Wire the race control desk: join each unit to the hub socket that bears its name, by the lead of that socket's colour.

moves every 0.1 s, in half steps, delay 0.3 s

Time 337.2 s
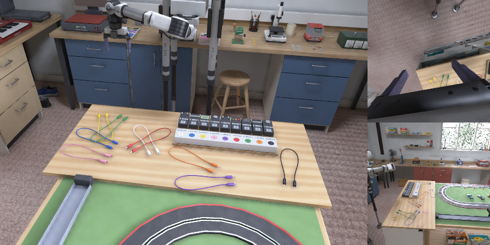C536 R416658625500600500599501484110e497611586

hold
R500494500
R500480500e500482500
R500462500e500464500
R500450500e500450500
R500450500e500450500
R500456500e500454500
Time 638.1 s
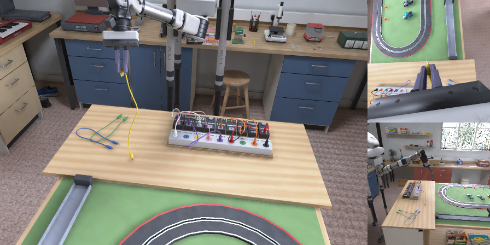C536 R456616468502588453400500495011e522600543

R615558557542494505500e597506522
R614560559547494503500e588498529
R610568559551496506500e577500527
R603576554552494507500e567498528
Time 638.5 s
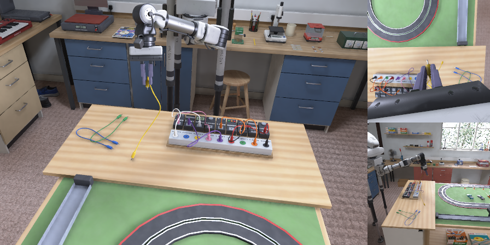C536 R477629479502597474400499491011e544605545

R594588549552494507500e555510522
R586596544551494506500e542518516
R576606540548496506500e533526511
R568610535547496508500e520528503
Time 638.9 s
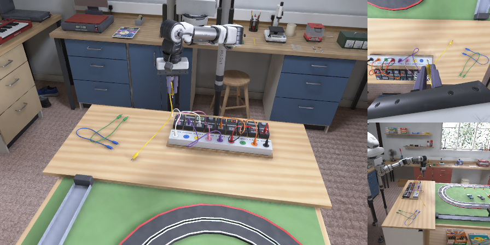C536 R498645489498600509401499487011e558606550

R558614531547496508500e506538494
R549618528547494508500e489554479
R532622520550496507500e464566471
R518622513549498509500e443588460
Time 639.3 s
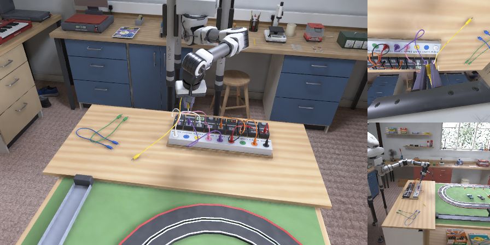C536 R512667497492591541401499484011e563612551

R506616506536500506500e439592465
R502608504521500504500e452586475
R502580501509500501500e466554486
R500554500e481534493
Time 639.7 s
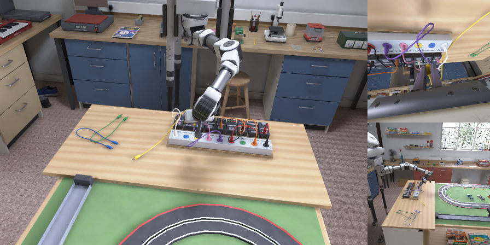C536 R517691500487573567402499481011e554629544

R498524499
R500510500
hold
hold
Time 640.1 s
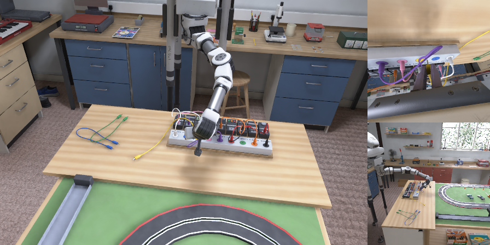C536 R517703500486570570402499481011e549637542

hold
R500502512
R501504524
R505506534
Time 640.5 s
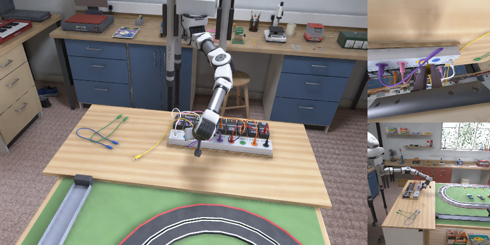C536 R517704500486570570402500481011e549637542

R509504531
R506502520
hold
R499500502
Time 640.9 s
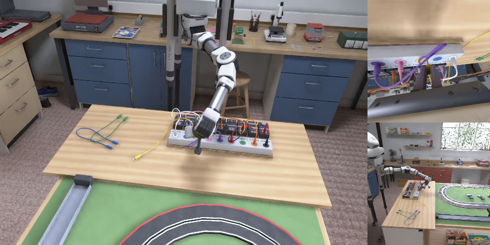C536 R518705505486570570402500481011e556635545

hold
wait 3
R500506500
R503510502
R510510504
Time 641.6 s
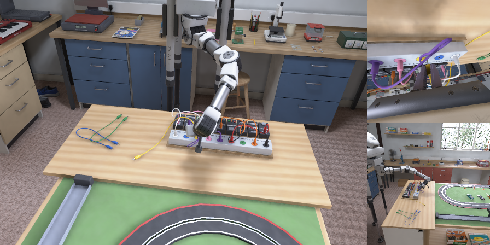C536 R518705507486570570402500481011e557635546

R514506504
R516502505
R516500505
R512500503
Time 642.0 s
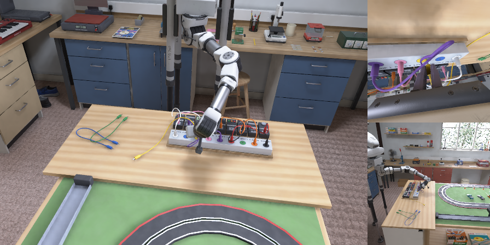C536 R519706507486570570402500481011e558636546

hold
hold
R500500500
hold
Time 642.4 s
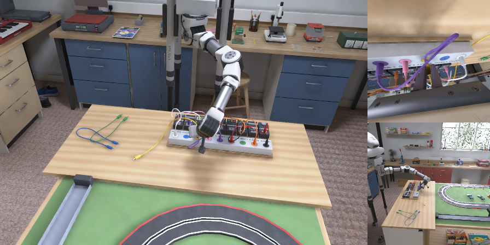C536 R522706508486570570402500481011e560636547

hold
R496498500504514500500
R492496497509532501500
R483494497507558500500e422490466
R482492496503576499500e419472468
R486492496500586500500e432466477
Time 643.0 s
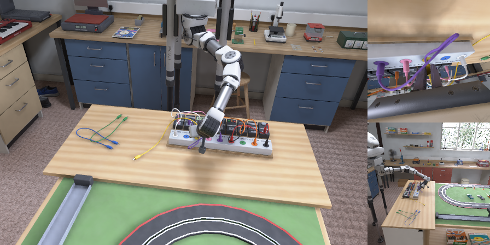C536 R521706508490569572401499487011e555636545

R495498497500584500500e454470488
R501502498500578500500
R502504497500570500500
R501504498500554500500
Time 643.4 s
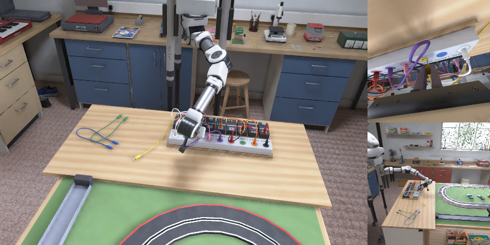C536 R519705507528567569407500538011e542631540

R501502498500534500500
R500502500500516500500
hold
R500500500
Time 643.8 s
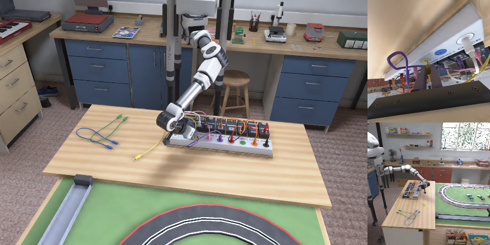C536 R519706507555567550433500574011e539626540

hold
hold
R502502501
R504504500501500498500
R508504503
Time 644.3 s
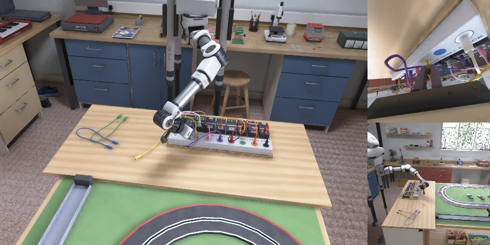C536 R519706507557567548436500577011e539626540

R511502505
R513500506
R514500504
R511500502
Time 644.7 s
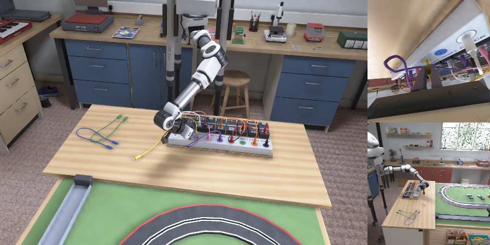C536 R520706507557567548436500577011e540626540

R506502501
R502504501
R500506500
R500508500
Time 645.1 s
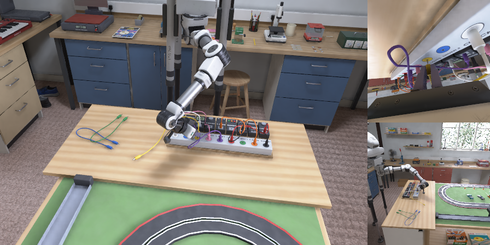C536 R522706508557567548436500577011e542626540

R500510500
hold
hold
hold
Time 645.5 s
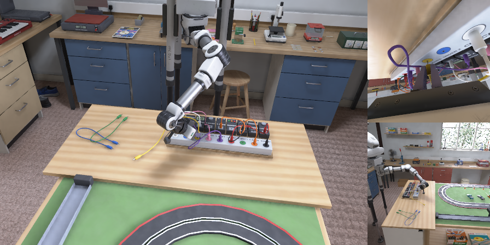C536 R522707508557566548436500576011e541627540

R500516500500500500500
R500526500
R500530500
R502532501
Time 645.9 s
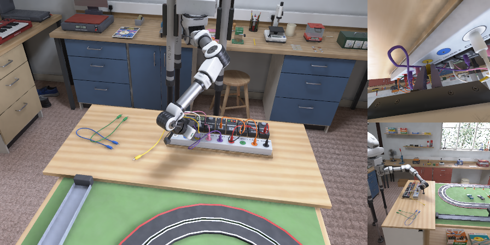C536 R522708508557566548436500576011e541627540

R502528501
hold
R502514501
R502504501
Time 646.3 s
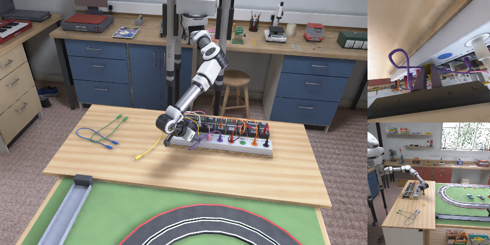C536 R522710508559565549436500576011e539629539

R502500501
hold
hold
R502498501499500502517
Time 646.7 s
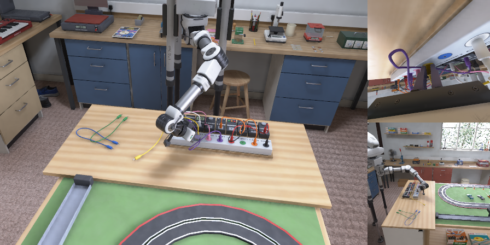C536 R522710508558566549436500577011e540628540

hold
hold
hold
hold
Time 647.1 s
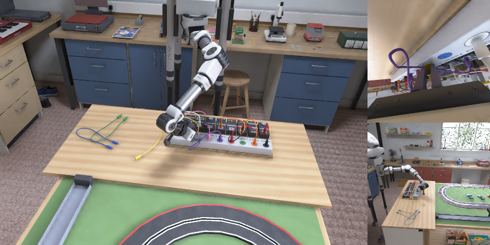C536 R522710508557566548436500577013e541628540

R498502499
R495488497
R489466491498500503500
R481434486490500513500
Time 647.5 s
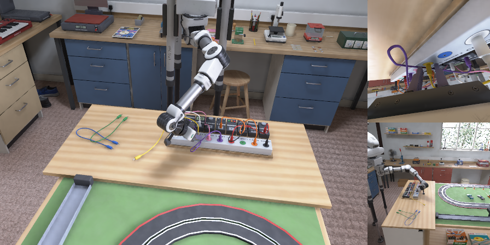C536 R522710508557567548436500577028e541628540

R472402480479500527500
R460380477465500542500
R447376476455498554500
R427390478447498563500
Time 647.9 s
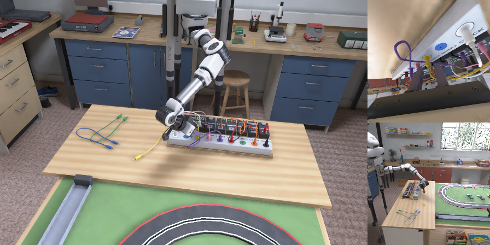C536 R519698505551574543436500577028e545619542

R404412476441496569500e600472562
R388456472440496571500e593522548
R380516470441496569500
R377566471445498562500
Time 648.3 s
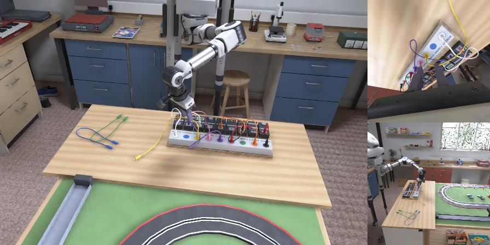C536 R505675501515598512435500576028e563603554

R379590472452498555500
R387598474459500547500
R395604475464500543500e500620486
R409606479467500538500
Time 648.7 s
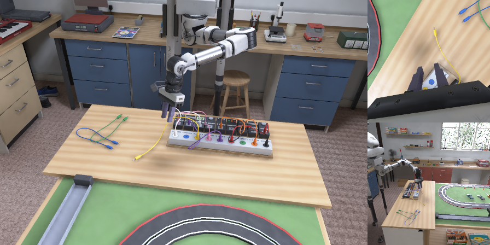C536 R481683495473593475433501575028e573616557

R425606484474500531500
R448592489482500522500
R471572494490500513500
R489546495
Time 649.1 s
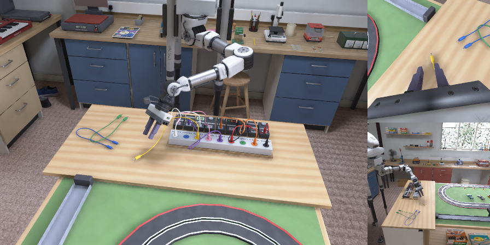C536 R463703490451575456433500574028e572640555

R496522500
hold
hold
R500502500
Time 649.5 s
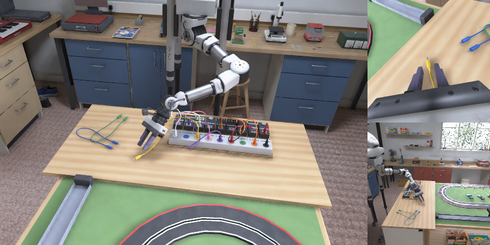C536 R459713489447570453433500574028e570651556

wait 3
R484516483500498500500
R472530469499496497500
R473536471
R486532482e476514490
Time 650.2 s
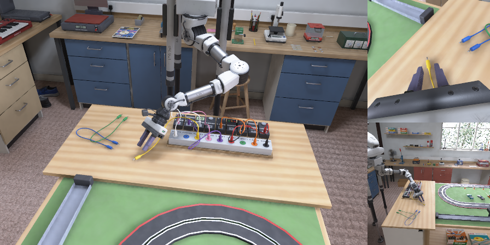C536 R459713489447570453433500574028e569652555

R495526492e488512497
R499520497e496508500
R500516500
R500510500
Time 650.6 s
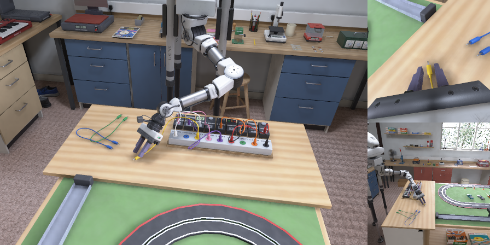C536 R455720484449571452432501573028e563656552

R499504502
R500504500500500500472
hold
hold
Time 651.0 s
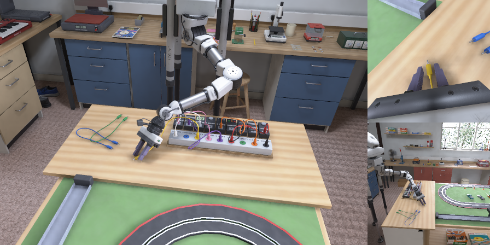C536 R455722484449571452432501573028e563657552

hold
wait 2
R500504500
hold
hold
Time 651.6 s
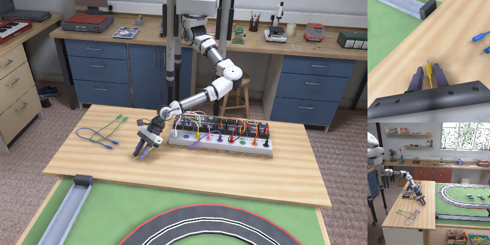C536 R454722484448571452432500573018e563657553

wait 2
R502480497500504500500
R504450498501512498500
R514412504503526495500e517398487
R529392511508538491500e528388496
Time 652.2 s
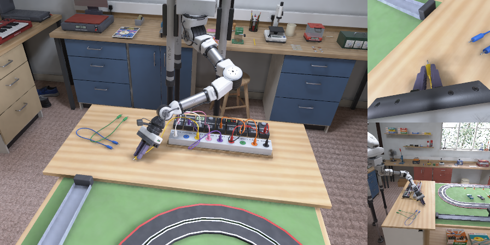C536 R454722484448571452432500573012e563656552

R549392516511548483500e534406509
R562408525513554480500
R577412531512562472500
R590412537512568465500
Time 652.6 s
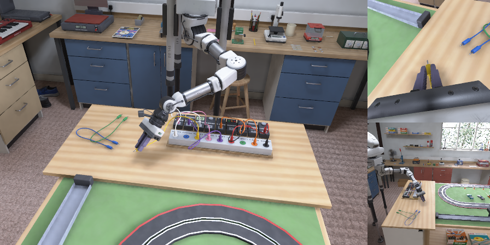C536 R458705485444574464447501585012e568637552

R601406539509572456500
R607404540504570448500
R608406539498566442500
R601414535493558444500
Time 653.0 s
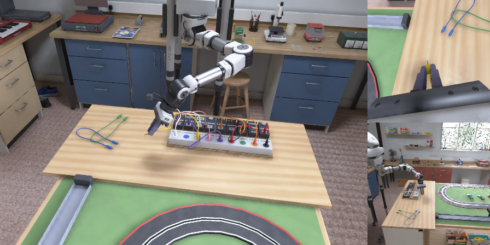C536 R474687491452587493487501599012e572625554

R585428527490548451500
R563450520490534463500
R539470513493520477500
R517486506
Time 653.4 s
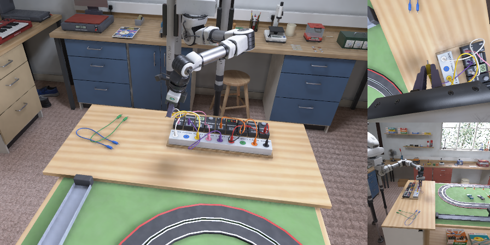C536 R494670498486599503531501595012e570606558

hold
hold
hold
hold
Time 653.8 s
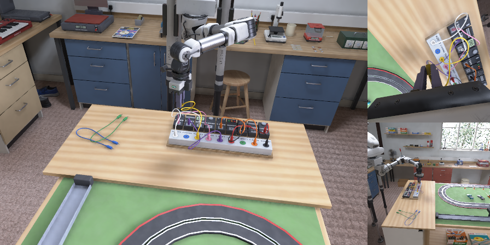C536 R501664501500600500542500591012e570602560

B499498500
B495490500
B491481500
B488474500
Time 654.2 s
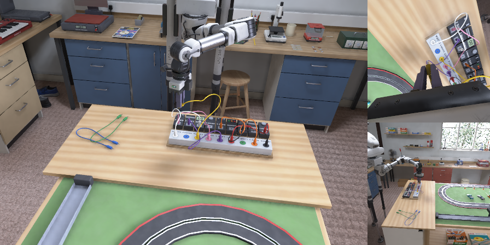C536 R501664501500600500542500591012e570602560

B489475500
B492482500
hold
R504502498
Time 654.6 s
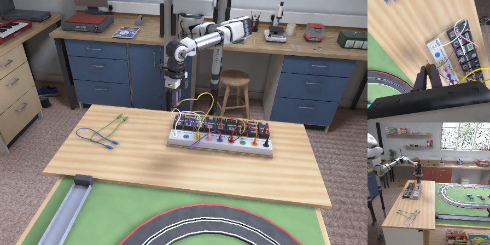C536 R494664505500600500542500591012e562602565

hold
hold
hold
hold
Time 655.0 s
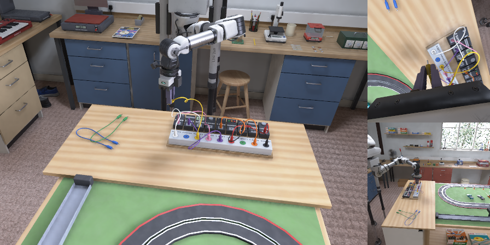C536 R491664507500600500542500591012e561602566

hold
R505476496e502500501
R511448490500496500500e503506499
R535422470499472494500e496488502
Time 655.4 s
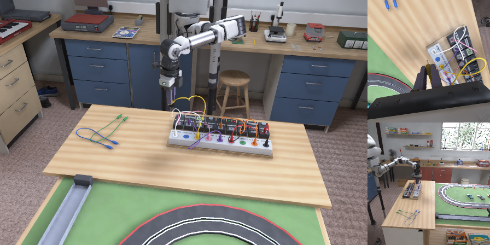C536 R492664507500600500542500591012e561602566

R560414453497442489500
R577420444498420485500
R580438446499408483500
R582456452502404482500
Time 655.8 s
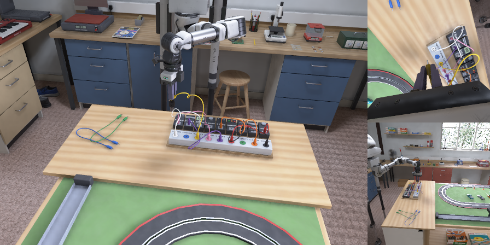C536 R496653503502600499531500595012e560599566

R581468461504402482500
R579478476506402483500
R574484487508402484500
R570492501511402486500
